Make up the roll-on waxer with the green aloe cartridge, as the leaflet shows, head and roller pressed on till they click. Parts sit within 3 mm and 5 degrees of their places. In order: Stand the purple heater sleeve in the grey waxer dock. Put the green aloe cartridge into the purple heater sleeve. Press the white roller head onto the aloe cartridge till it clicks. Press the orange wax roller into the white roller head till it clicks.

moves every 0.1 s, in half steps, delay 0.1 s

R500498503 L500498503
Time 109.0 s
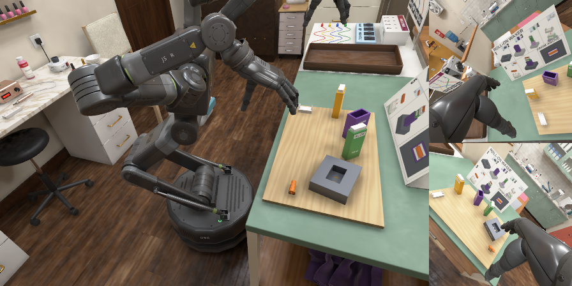C540 R521595392500600500599500490096t515488623i521606624m504606625r487607622l472604602e422569385 L578575475500600500401500510096t515512623i521394624m504394625r487393622l472396602e538553551

B500498497
B500494487
B501488475
B501483462
B501477452
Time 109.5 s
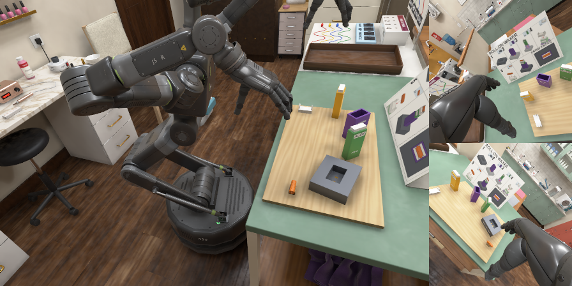C540 R515595386500600500599500485096t515488623i521606624m504606625r487607622l472604602e418569384 L577574465500600500401500515096t515512623i521394624m504394625r487393622l472396602e540553545

B501472442
B501469435
B500468430
B500466427
B500465425
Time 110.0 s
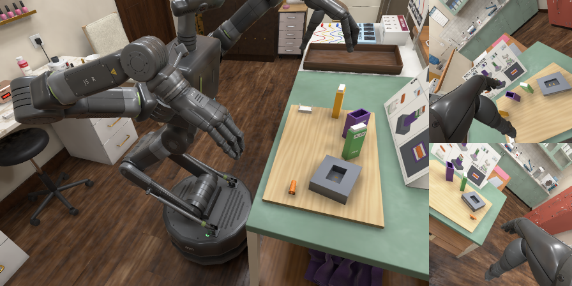C540 R483596358500600500592500462096t515488623i521606624m504606625r487607622l472604602e390569380 L562575421500600500408500538096t515512623i521394624m504394625r487393622l472396602e545553510

B501465425
R499498501 B501467429
B501468433
B500471440
B500476450
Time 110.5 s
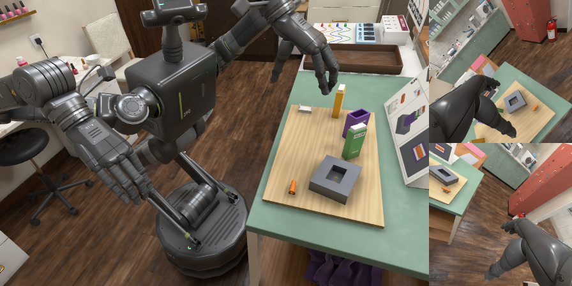C540 R440595338500600500579500438096t515488623i521606624m504606625r487607622l472604602e356569385 L533575377500600500421500562096t515512623i521394624m504394625r487393622l472396602e541553467

B501481459
B501487471
B500493483
hold
hold
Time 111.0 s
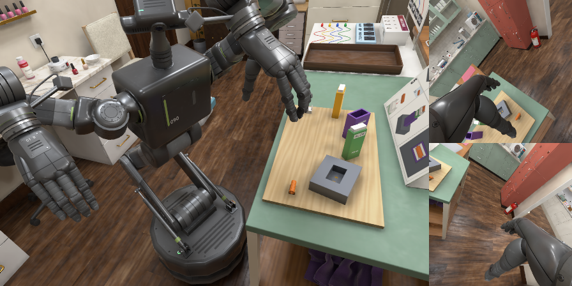C540 R420595334500600500571500429096t515488623i521606624m504606625r487607622l472604602e340568390 L517575361500600500429500571096t515512623i521394624m504394625r487393622l472396602e534553446

hold
hold
hold
hold
hold
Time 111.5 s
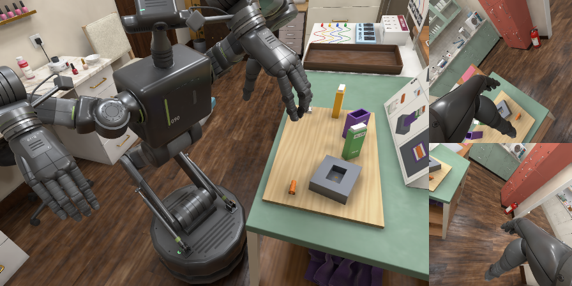C540 R421595334500600500571500429096t515488623i521606624m504606625r487607622l472604602e340569390 L517575361500600500429500571096t515512623i521394624m504394625r487393622l472396602e534553446

hold
hold
Li501500500r500505501
Lm501500500r500528499l501515506
Li502500500m502500500r501560478l505546502
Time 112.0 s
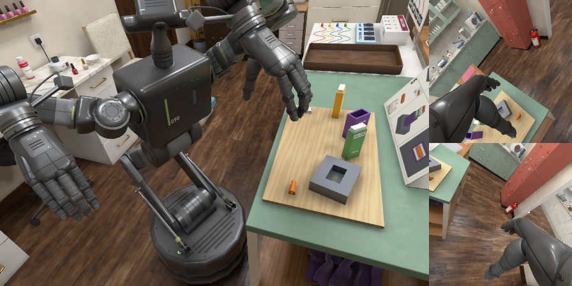C540 R421595334500600500571500429096t515488623i521606624m504606625r487607622l472604602e340569390 L517575362500600500429500571096t515512623i522394624m504394625r488396622l472396602e534553446

Lr502559452l507563478
Lr504535447l506548454
Ll503520458
Ll501502479
Ll500499493
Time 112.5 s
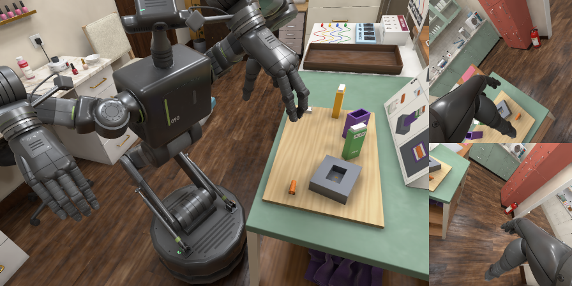C540 R421595334500600500571500429096t515488623i521606624m504606625r487607622l472604602e340569390 L517575362500600500429500571096t515512623i523394624m506394625r490460568l478462564e534553446

L507502507t500496501i501507501m500504500r500500499l501499496
L523508519500502500500t500490501i501513501m500510500
L547520536500504500500t500489501i500514501m500512500
L570534552500506500500t500487500i500512500m500512500
L584546564500510500500t500488500i500511500m500512500e578534572
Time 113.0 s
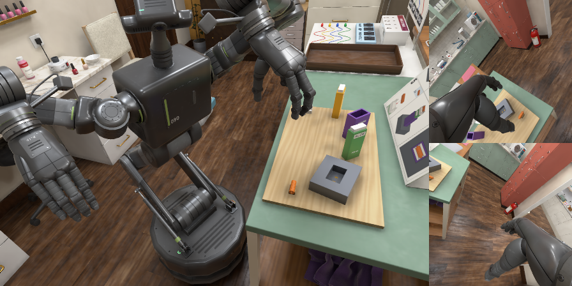C540 R421595334500600500571500429096t515488623i521606624m504606625r487607622l472604602e340569390 L524578367500600500431500572081t515502624i524408626m506404625r490460566l479461559e540554450

R501498501 L592552570500512500500t500489500i500504500m500511500e579542585
L593554574500512500500i500504500m500505500e573550588
L592554573501512501500t500497500i500501500e564556590
L593554572501514501500t500486499i499508499m500505499r500500498l500500499e554558594
L595554573500516500500t500498500i500501500m500501500r499500500l500500501
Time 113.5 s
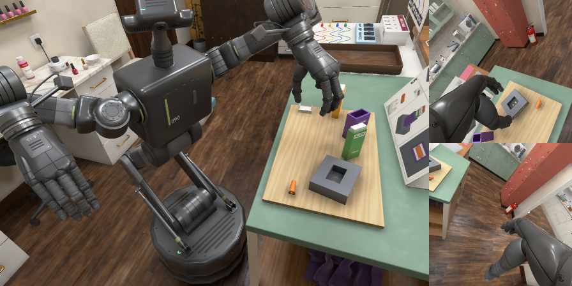C540 R421595334500600500571500429096t515488623i521606624m504606625r487607622l472604602e340569390 L548592386500600500439500579059t515490624i524417626m506415625r490460566l479461559e559567473

L596556575500514500500t500502500m500501500r500500501l500500501
L596554575500514500500r500500501l500500501
L595554573500514500500
L595554573500514500500t500501500e505550588
L592554570500514500500
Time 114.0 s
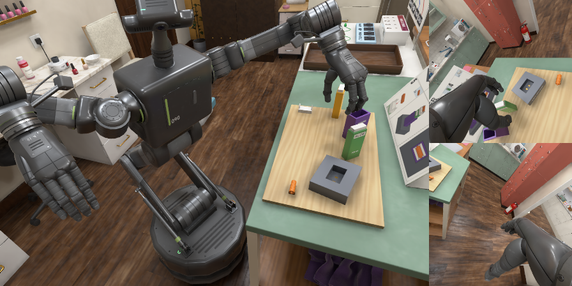C540 R421595334500600500571500429096t515488623i521606624m504606625r487607622l472604602e340569390 L575609407500600500451500587057t515489624i524418626m506417625r490460566l479461560e568586503

L586552567500512500500
L582548563500510500500
L570542552500506500500
L555540542500504500500
L538536530500504500500
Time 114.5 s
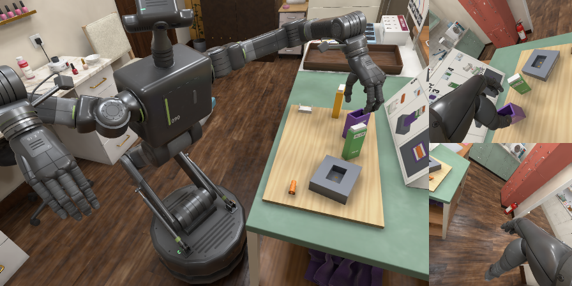C540 R421595334500600500571500429096t515488623i521606624m504606625r487607622l472604602e340569390 L594621422500600500458500591057t515489624i524418626m506417625r490460566l479461560e566595515

L523528519
L511516509
hold
hold
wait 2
L499498499
